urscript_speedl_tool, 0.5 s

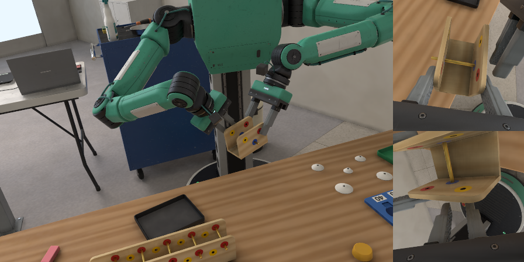R 51 479 882, 56 77 32, -64 64 -42, 20. L 117 463 852, -49 81 -33, -57 -1 82, 60. Camera 1392, -5 47 88, 99 10 0

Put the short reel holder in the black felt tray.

speedl(in_tool([-0.198, 0.028, -0.077, 0.00, 0.00, 0.00]), a=5) # right
rq_move(209) # right
speedl(in_tool([0.059, -0.007, 0.048, -0.22, 0.04, -0.25]), a=5) # left
rq_move(140) # left
